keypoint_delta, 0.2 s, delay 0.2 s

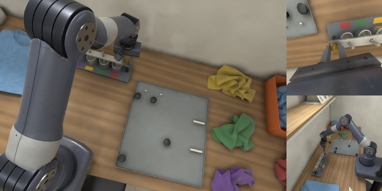R -3 699 462, 0 100 1, -99 0 11, 26. Base. Camera 812, 10 92 38, 99 -11 0

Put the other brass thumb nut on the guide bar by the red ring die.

R500502500495500496508500503 B500500500
